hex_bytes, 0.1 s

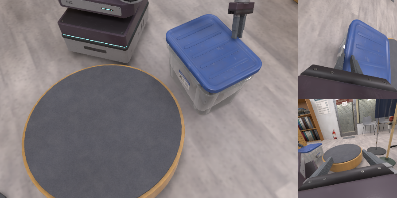R -700 674 993, 55 18 -82, -82 -7 -57, 110. L 400 797 852, -1 85 -53, -86 -28 -43, 23. Camera 1126, -1 84 54, 100 1 0

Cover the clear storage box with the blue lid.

8008008008008008000007B67DF8737F0809806FFF
